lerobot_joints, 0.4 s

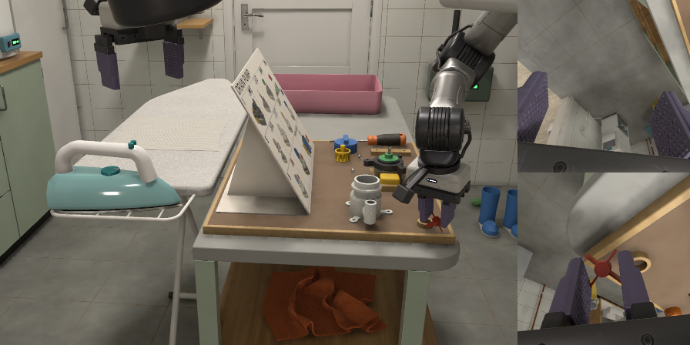R joints 38 4 -117 107 -145 95 18, 119 29 67, 3 -17 -98, 98 19 0, 28. L joints -7 78 2 121 78 -93 30, 360 467 351, 0 0 -100, 0 -100 0, 94. Torso joints 598. Base. Camera -378 854 523, 72 -59 -38, -64 -77 -1
{"right_j1.pos": 37.6, "right_j2.pos": 3.7, "right_j3.pos": -117.0, "right_j4.pos": 106.8, "right_j5.pos": -145.1, "right_j6.pos": 95.0, "right_j7.pos": 18.4, "right_grip.pos": 30, "left_j1.pos": -6.5, "left_j2.pos": 77.9, "left_j3.pos": 2.4, "left_j4.pos": 120.9, "left_j5.pos": 77.5, "left_j6.pos": -92.6, "left_j7.pos": 29.7, "left_grip.pos": 100, "t1.pos": 598.4, "forward.pos": 0.0, "left.pos": 0.0, "turn_left.pos": 0.0}

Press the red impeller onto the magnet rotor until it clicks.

{"right_j1.pos": 46.3, "right_j2.pos": 28.1, "right_j3.pos": -114.5, "right_j4.pos": 117.9, "right_j5.pos": -143.4, "right_j6.pos": 57.7, "right_j7.pos": -6.2, "right_grip.pos": 0, "left_j1.pos": -7.1, "left_j2.pos": 78.0, "left_j3.pos": 3.0, "left_j4.pos": 121.0, "left_j5.pos": 77.6, "left_j6.pos": -92.6, "left_j7.pos": 29.7, "left_grip.pos": 100, "t1.pos": 597.8, "forward.pos": -0.1, "left.pos": 0.0, "turn_left.pos": 0.0}
